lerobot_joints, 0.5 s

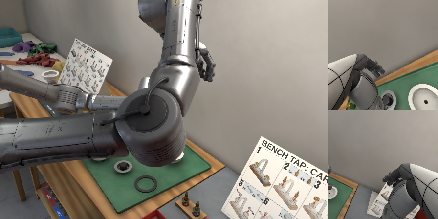R joints 89 54 -48 90 -111 94 -131, 668 -142 489, 0 0 -100, 100 0 0, 104, tips 9 -10 133, 25 112 135, 7 113 135, -11 113 131. L joints 50 17 -41 79 11 -90 68, 771 113 143, 1 1 -100, -93 -36 -1, 96, tips 10 5 134, 25 -107 135, 7 -107 135, -11 -43 71. Torso joints 846. Base. Camera 239 -785 843, 42 75 -51, 88 -46 5
{"right_j1.pos": 88.9, "right_j2.pos": 54.3, "right_j3.pos": -48.3, "right_j4.pos": 89.5, "right_j5.pos": -110.7, "right_j6.pos": 94.5, "right_j7.pos": -130.6, "right_grip.pos": 100, "right_thumb_x.pos": 8.8, "right_thumb_y.pos": -10.0, "right_thumb_z.pos": 133.1, "right_index_x.pos": 24.9, "right_index_y.pos": 112.2, "right_index_z.pos": 134.9, "right_middle_x.pos": 6.5, "right_middle_y.pos": 112.7, "right_middle_z.pos": 135.3, "right_ring_x.pos": -11.4, "right_ring_y.pos": 113.1, "right_ring_z.pos": 131.4, "left_j1.pos": 50.0, "left_j2.pos": 17.2, "left_j3.pos": -41.5, "left_j4.pos": 79.0, "left_j5.pos": 10.8, "left_j6.pos": -89.6, "left_j7.pos": 67.5, "left_grip.pos": 92, "left_thumb_x.pos": 9.5, "left_thumb_y.pos": 4.9, "left_thumb_z.pos": 133.6, "left_index_x.pos": 25.5, "left_index_y.pos": -106.9, "left_index_z.pos": 135.3, "left_middle_x.pos": 6.5, "left_middle_y.pos": -107.0, "left_middle_z.pos": 135.3, "left_ring_x.pos": -11.1, "left_ring_y.pos": -43.2, "left_ring_z.pos": 71.1, "t1.pos": 846.3, "forward.pos": 0.0, "left.pos": 0.0, "turn_left.pos": 0.0}

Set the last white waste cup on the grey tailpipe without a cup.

{"right_j1.pos": 88.9, "right_j2.pos": 54.3, "right_j3.pos": -48.3, "right_j4.pos": 89.5, "right_j5.pos": -110.7, "right_j6.pos": 94.5, "right_j7.pos": -130.6, "right_grip.pos": 100, "right_thumb_x.pos": 8.8, "right_thumb_y.pos": -9.9, "right_thumb_z.pos": 133.1, "right_index_x.pos": 24.9, "right_index_y.pos": 112.2, "right_index_z.pos": 134.9, "right_middle_x.pos": 6.5, "right_middle_y.pos": 112.7, "right_middle_z.pos": 135.4, "right_ring_x.pos": -11.4, "right_ring_y.pos": 113.0, "right_ring_z.pos": 131.4, "left_j1.pos": 50.2, "left_j2.pos": 10.6, "left_j3.pos": -45.9, "left_j4.pos": 72.0, "left_j5.pos": 7.7, "left_j6.pos": -84.4, "left_j7.pos": 70.3, "left_grip.pos": 92, "left_thumb_x.pos": 9.3, "left_thumb_y.pos": 5.4, "left_thumb_z.pos": 133.6, "left_index_x.pos": 25.4, "left_index_y.pos": -106.8, "left_index_z.pos": 135.3, "left_middle_x.pos": 6.5, "left_middle_y.pos": -107.2, "left_middle_z.pos": 135.3, "left_ring_x.pos": -11.1, "left_ring_y.pos": -43.7, "left_ring_z.pos": 70.5, "t1.pos": 846.2, "forward.pos": 0.0, "left.pos": 0.0, "turn_left.pos": 0.0}
